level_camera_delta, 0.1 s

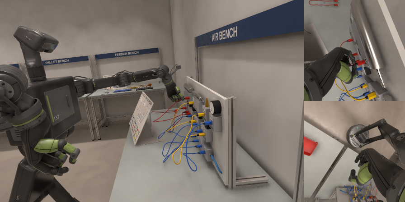R -210 233 368, 71 69 17, -70 67 23, 15, tips 17 26 107, 17 68 108, 6 44 74, -10 40 66, -21 39 60. L 163 297 1063, 51 71 -49, 0 -57 -82, 0, tips 18 -38 104, 21 -53 106, 6 -44 72, -10 -40 64, -21 -39 58. Base. Camera 554, -3 25 97, 99 11 0

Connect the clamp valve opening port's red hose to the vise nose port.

R500500500500500500501t500500500i500500500m500500500r500500500l500500500 L508499500500500500500t499501502i497495502m500500502r500499502l500500501 B500500500
